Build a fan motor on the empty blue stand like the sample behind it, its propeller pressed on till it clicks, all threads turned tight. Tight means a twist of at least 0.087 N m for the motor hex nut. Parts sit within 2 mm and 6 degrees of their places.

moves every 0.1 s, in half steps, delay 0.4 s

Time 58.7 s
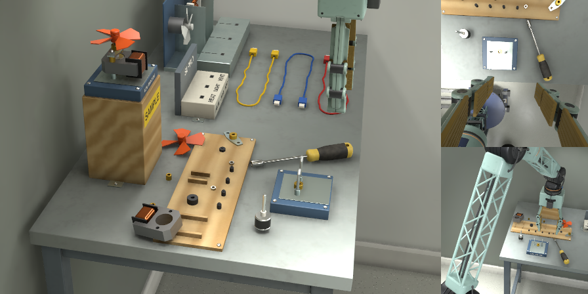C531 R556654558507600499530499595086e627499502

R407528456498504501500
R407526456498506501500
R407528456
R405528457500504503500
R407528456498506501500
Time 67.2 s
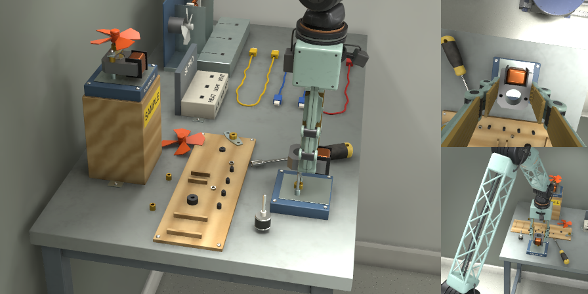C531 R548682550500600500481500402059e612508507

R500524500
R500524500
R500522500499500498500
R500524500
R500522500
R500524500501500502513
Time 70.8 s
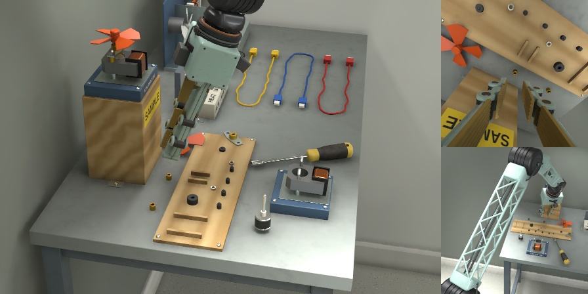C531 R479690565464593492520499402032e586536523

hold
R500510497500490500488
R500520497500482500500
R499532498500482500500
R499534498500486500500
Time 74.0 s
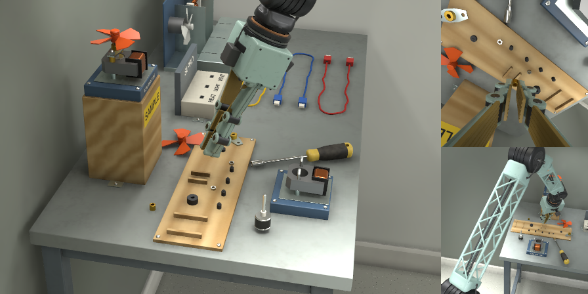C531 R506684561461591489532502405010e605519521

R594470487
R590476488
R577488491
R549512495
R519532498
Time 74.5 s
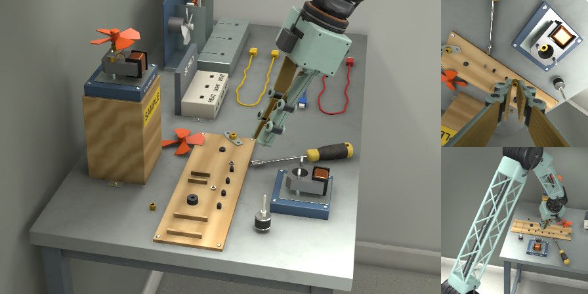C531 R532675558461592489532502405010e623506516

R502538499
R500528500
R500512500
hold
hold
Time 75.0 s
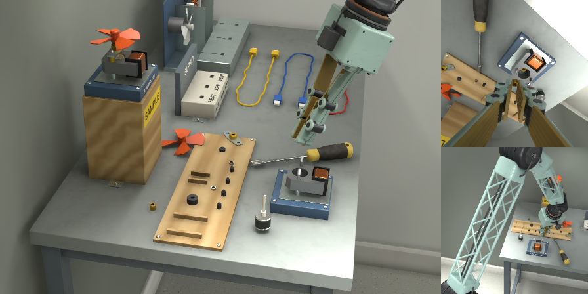C531 R545677556463592488532500405010e627505517

hold
R501506502
R501510502
R500512500
R500510500
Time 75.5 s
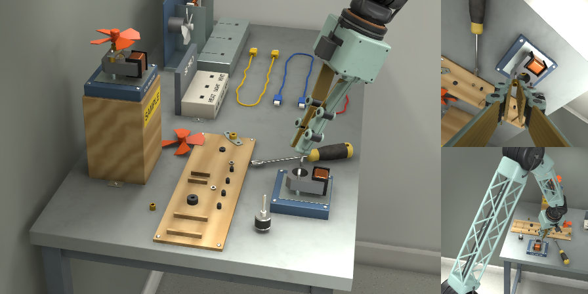C531 R545679556463592488532500405010e626506518

R500506500
R500504500
hold
hold
R500508500
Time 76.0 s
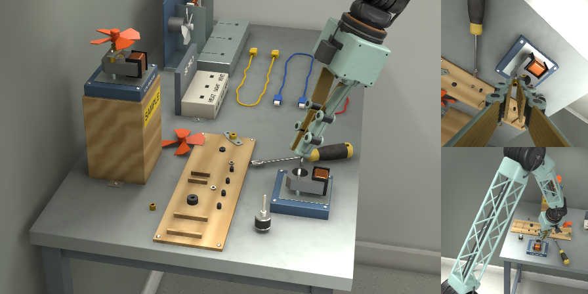C531 R545681556463592488532501405010e625507519

R500518500
R500524500
R502522499500500500510
R502514499500500500508
hold
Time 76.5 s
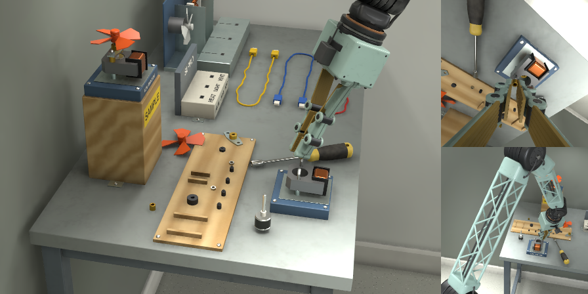C531 R545683556463592488532500405010e624508520

hold
hold
hold
R500480500
R496460501
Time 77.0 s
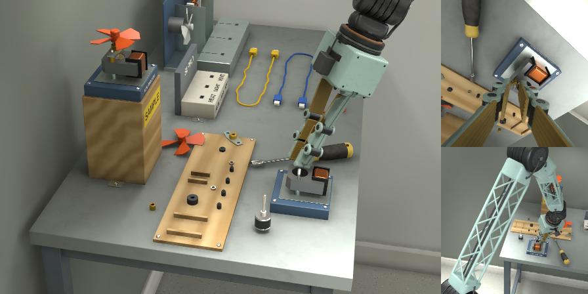C531 R546686556463592487532500405018e622509522

R481448495498498497500
R456456489495496494514
R427482481493494491500
R407506476493494488500
R399522475495494487500
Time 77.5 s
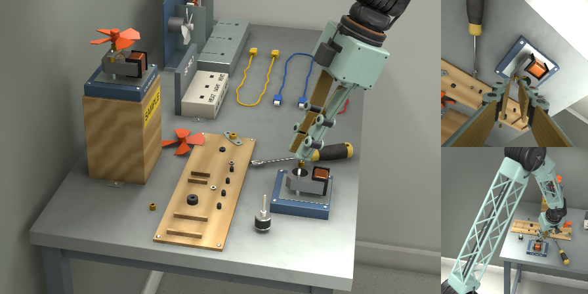C531 R544679556464592487533500405018e625506518

R401520474497494487500
R403518474501496489500
R402520475501498489500
R405518476504498489500
R406518477507498489500
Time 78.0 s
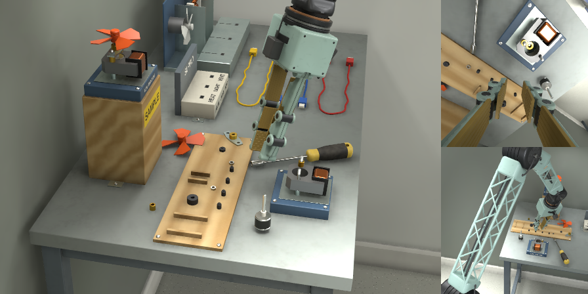C531 R521679550476595481537490408032e608515517

R407518476511500489500
R407518476514502489500
R407518476515504490500
R410518476517504492500
R418528480518506494500
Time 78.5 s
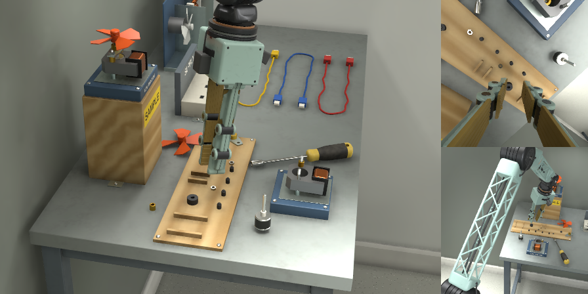C531 R496684544491598485537489408032e587530512

R431538483516506495500
R459544489
R485542497505500503500
R501526502
hold
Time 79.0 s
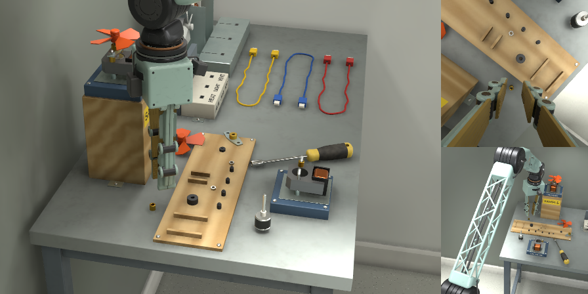C531 R474691539501600498533498406032e568546503

hold
hold
R500516500500500500488
R500528500
R498534501
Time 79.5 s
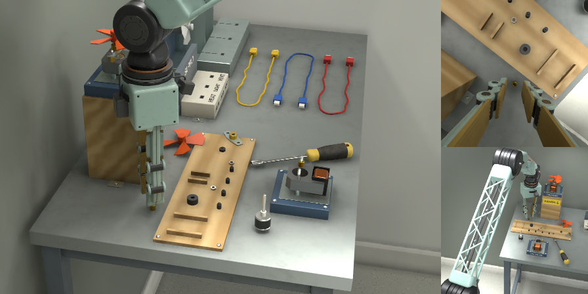C531 R472696538500600500533500406032e565548502

R500526500498500501500
R500514500
hold
hold
hold
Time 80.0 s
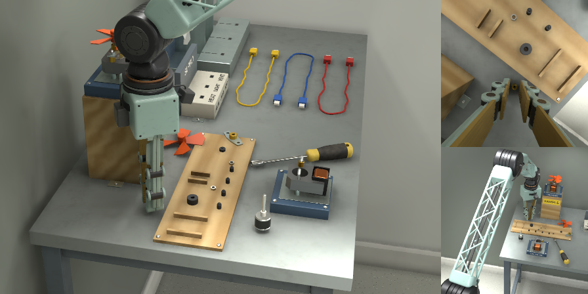C531 R472702538500600500533500406020e564552503

hold
R500500500500500500480
hold
hold
hold
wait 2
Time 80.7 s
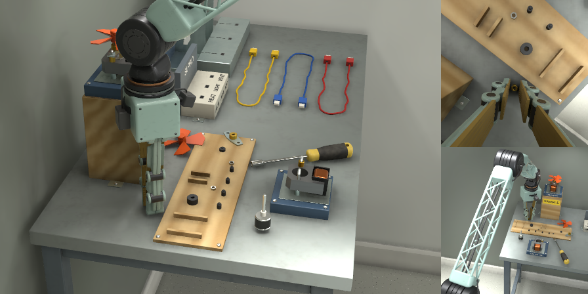C531 R472703538500600500533500406018e564552504

hold
hold
R500480500
R506460501
R527442502
R552442505
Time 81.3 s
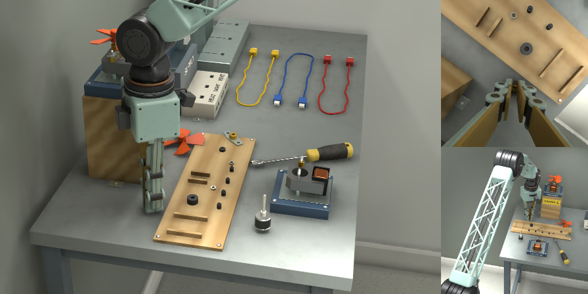C531 R472703538500600500533500406010e564552504

R579450507
R596460509
R601468510
R601468510
R600468508
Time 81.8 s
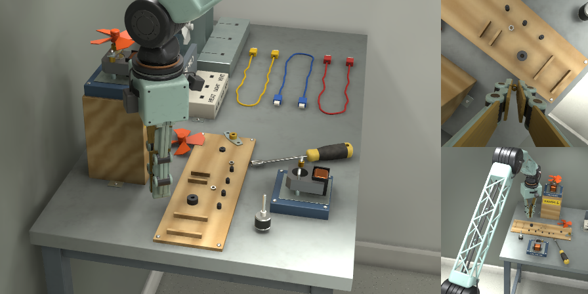C531 R480691539498600500533501405010e574538502

R601468510
R601468510
R601470510
R601470510
R600470511
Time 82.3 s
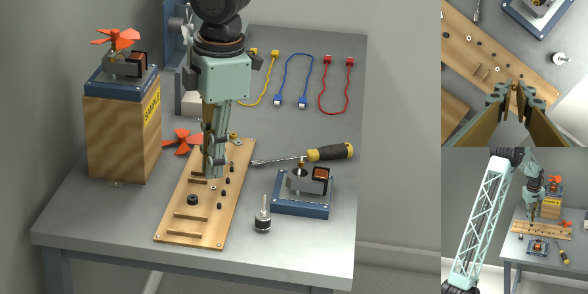C531 R506683541497600500533501405010e592520502

R596474509
R585484507
R553508506
R522530503
R503540500
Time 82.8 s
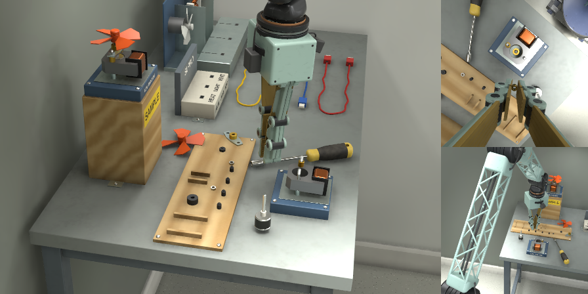C531 R533674543497600500533501406010e611507501

R500530500
R498514501
R500504500
hold
hold
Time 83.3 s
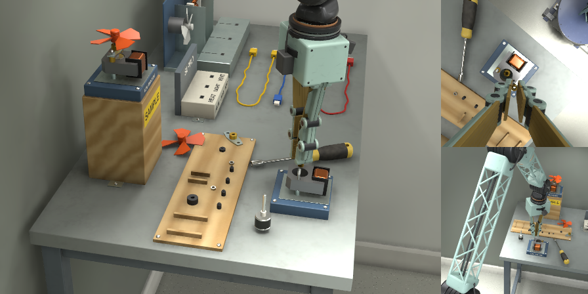C531 R543679544500600499533499406010e611508503

R498504501
R498510501
R498514501
R500512500
hold
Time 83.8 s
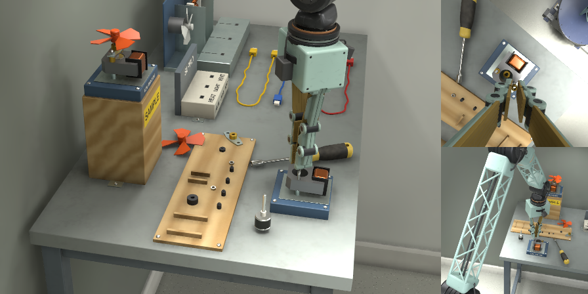C531 R543680544500600500533500406010e611508503

hold
R500500500
hold
R500502500
R500510500
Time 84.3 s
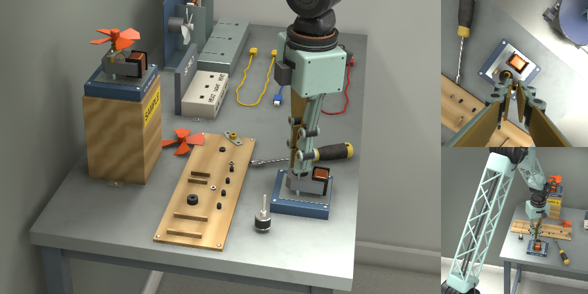C531 R543682544500600500533500406010e610509504

R500518500
R500524500
R500520500500502500510
R500512500501502502507
hold
hold
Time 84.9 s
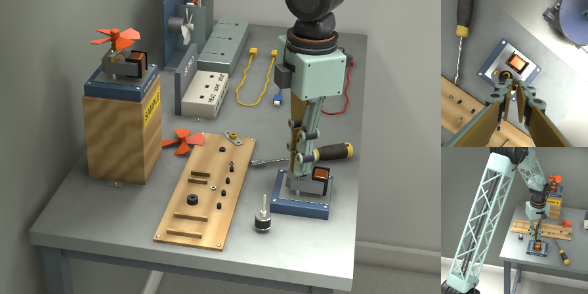C531 R543685544500600500533500406010e608510505

hold
hold
hold
R500480500
R499456498
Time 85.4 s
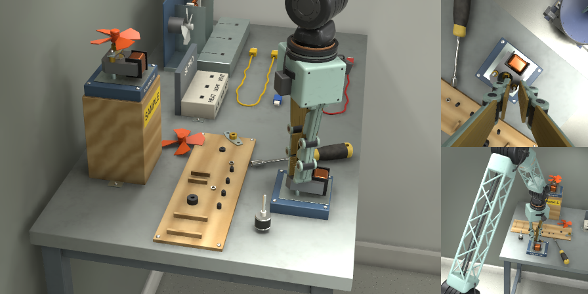C531 R543687544499600500532500405018e607511506

R486438483
R468440466499500498515
R449456441
R436476425
R432498419
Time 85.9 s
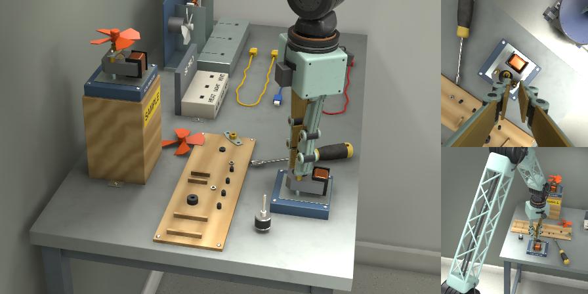C531 R542679543499600500532501405018e611507502

R439514428
R462528458
R486538485
R500530500
hold
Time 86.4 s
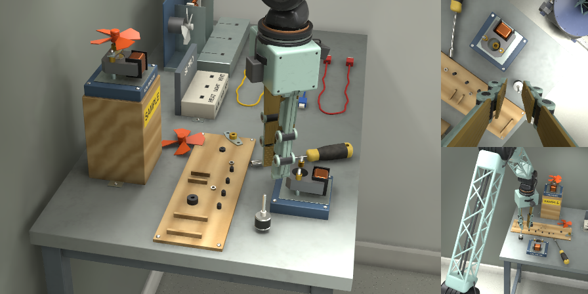C531 R527674525501600501532500405033e605508491

hold
hold
R501514502500500500489
R501526502
R498532501
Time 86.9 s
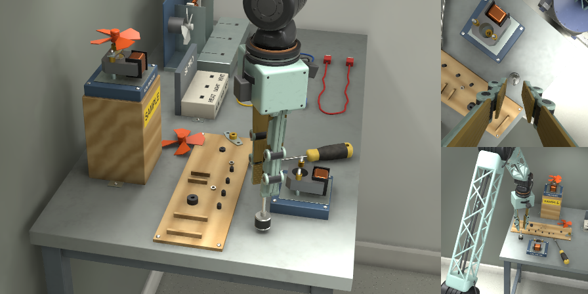C531 R525680523500600500532500405033e601510492

R500528500
R500526500
R500524500
R500514500
hold
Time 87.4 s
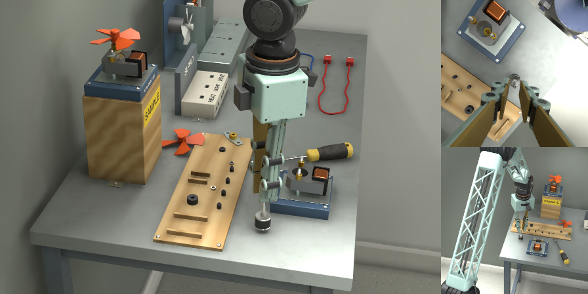C531 R525685524500600500532500405022e598513493

hold
R500500500500500500478
hold
hold
hold
hold
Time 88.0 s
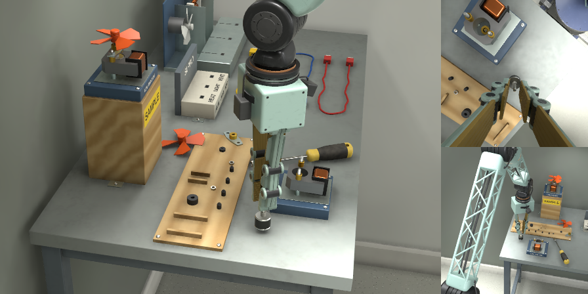C531 R525689524500600500532500405022e596515494

hold
hold
hold
R500482500
R501462502
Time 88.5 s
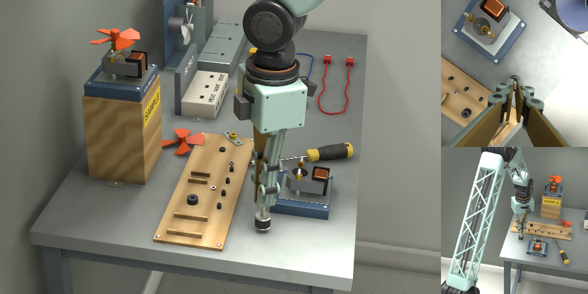C531 R525689524500600500532500405004e596515494

R507440509499500498500
R510428523499498496500
R523430543497498490500
R533438558498500484500
R540450573498500481500
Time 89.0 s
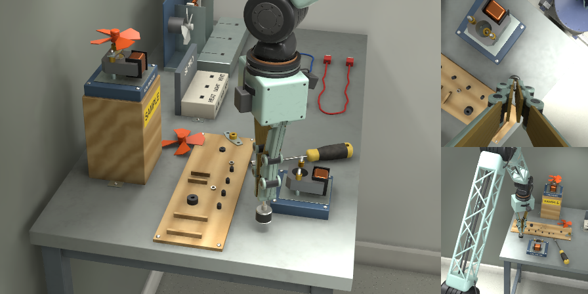C531 R526682524500600500532500405004e600511493

R542458579497500480500
R543468578497500480500
R538482572498500481500
R528506549502500486500
R517530528503500490500
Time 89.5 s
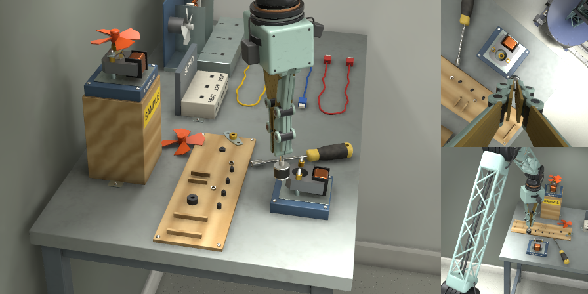C531 R534666540512599496532493406004e606509499

R505542509
R500540503
R500532500
R500526500
hold
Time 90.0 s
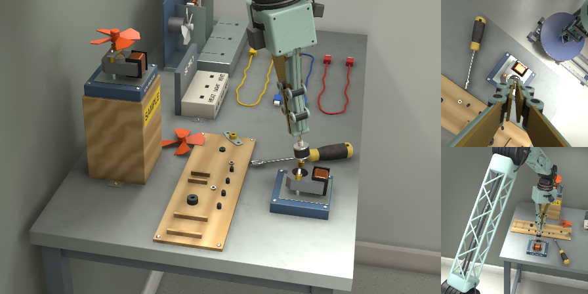C531 R541669551522597495531488406004e603515507

R500504500
hold
hold
R499504498
R499510498
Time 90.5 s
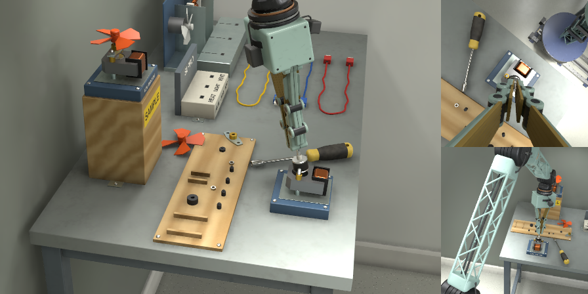C531 R541674551522597495531488406004e600517508

R497512500
R496508501
R498504501501500504500
R500504500502500509500
R504502499503500513500
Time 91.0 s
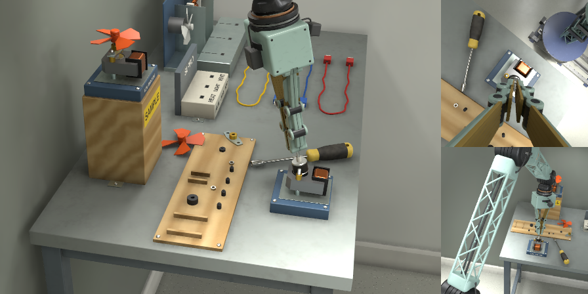C531 R540676551522597495531488406004e599518509

R507500499502500516500
R512498499504500518500
R512500499503502520500
R512502499504500518500
R512502499501500514500
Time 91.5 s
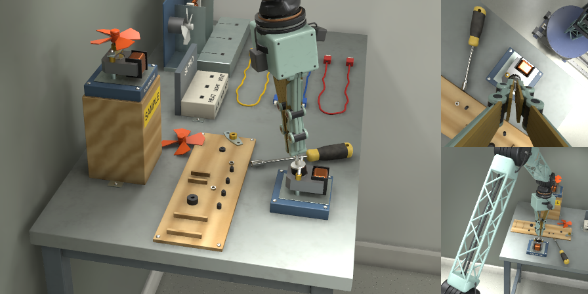C531 R541677551514599497532493406004e604514508

R507500499
hold
hold
hold
R500508500
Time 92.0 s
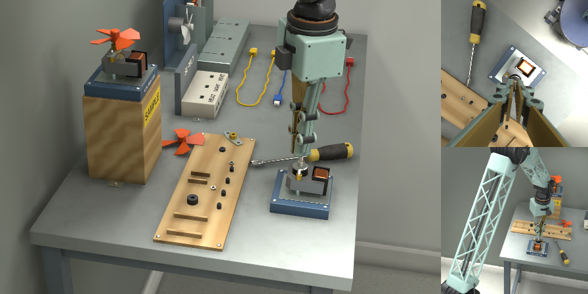C531 R544678550499600500532500405004e613508506

R502514499
R500518500
R500516500
R500510500
hold
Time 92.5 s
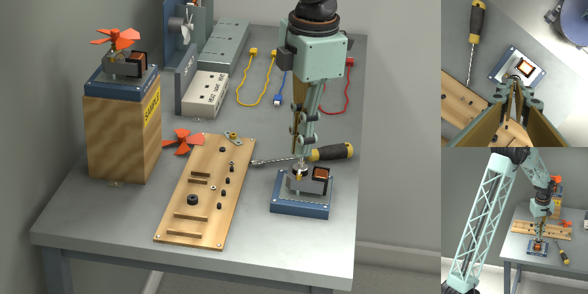C531 R544679550500600500532500405004e612508506

hold
R500500500500500500516
hold
hold
hold
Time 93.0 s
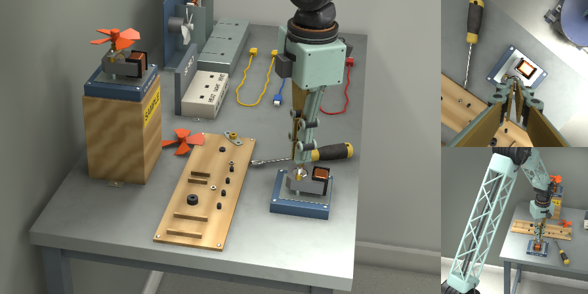C531 R544682550500600500532500405004e610509507

hold
hold
hold
hold
hold
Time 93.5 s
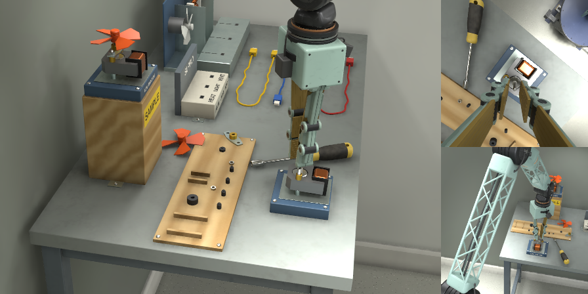C531 R544682550500600500532500405022e610510507

R500480500
R500460503500498500500
R491446515500488500500
R480452533500476500515
R468480556500460500500
R458510573500448500500
R450530582502442499500
R450530582502440499500
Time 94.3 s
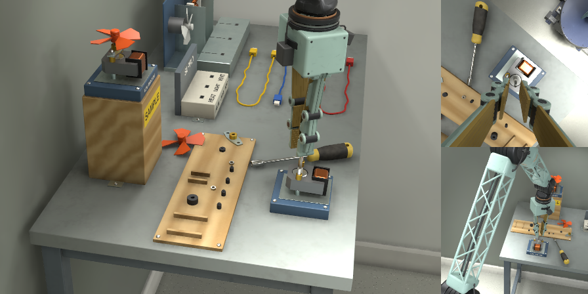C531 R542673552500600500538500407022e614507506

R453528583501440502500
R451530584501440502500
R450530582502442503500
R452528581504442502500
R453530583504440502500
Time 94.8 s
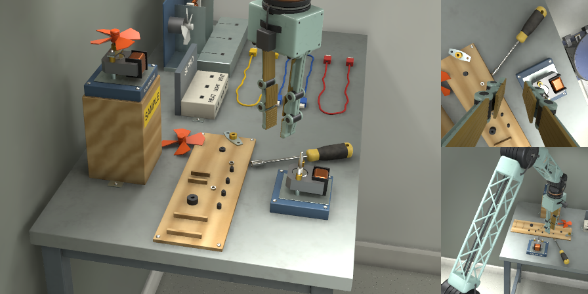C531 R531676572501600499577499436037e604519519

R452530581504442505500
R454538574504448505500
R462546562502456503500
R477552536504474502500
R493546513
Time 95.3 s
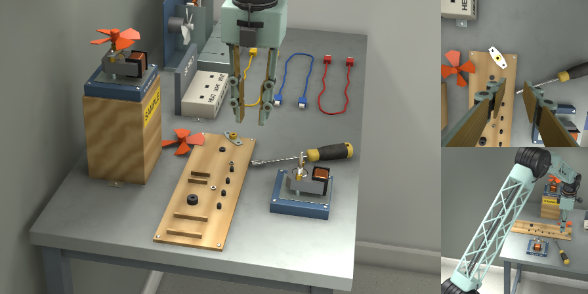C531 R519683593502600499599498486037e594536533

R500526500505498503500
hold
hold
hold
R499506498500492500492
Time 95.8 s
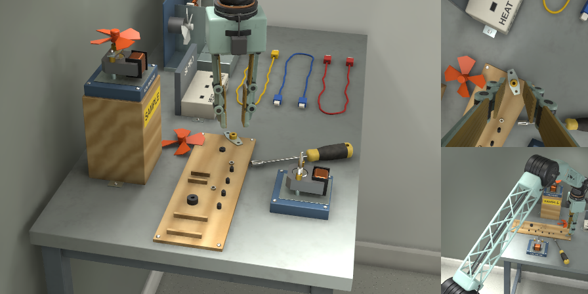C531 R512694604501600500599499512037e589547540

R499512498498482501500
R499520498498482501500
R502524499500486500500
R500526500
R500522500
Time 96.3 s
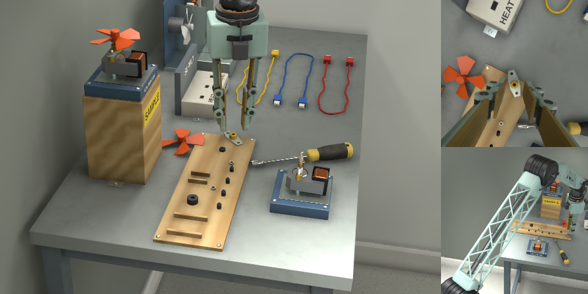C531 R512695604500600501599500516030e589547540

R500512500
hold
hold
R500500500
R500502500500500500471
